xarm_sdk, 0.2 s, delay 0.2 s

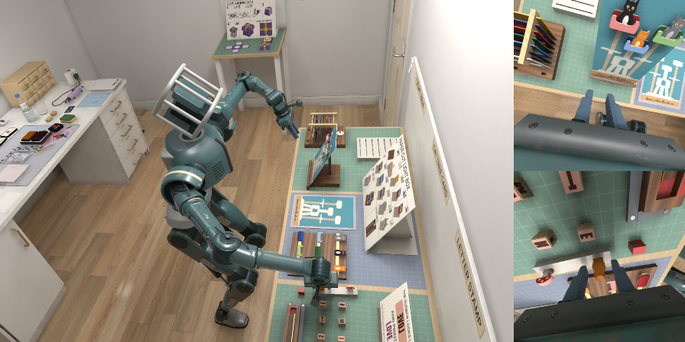R 550 -386 46, -3 33 -94, -100 -7 0, 42. L 395 298 214, 39 1 -92, 0 -100 0, 24. Base. Camera 632 -1170 1283, -23 73 -65, 97 18 -13
right.set_servo_cartesian([550.4, -386.0, 45.6, 179.8, 19.6, -86.0])
right.set_gripper_position(327)
left.set_servo_cartesian([395.0, 297.6, 214.3, -179.7, -23.0, 0.2])
left.set_gripper_position(185)
base.move(0.0, 0.0, 0.0)

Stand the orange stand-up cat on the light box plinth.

right.set_servo_cartesian([550.5, -385.0, 45.9, 179.9, 19.6, -86.0])
right.set_gripper_position(18)
left.set_servo_cartesian([394.8, 297.5, 214.5, -179.7, -23.0, 0.2])
base.move(0.0, -0.1, 0.0)
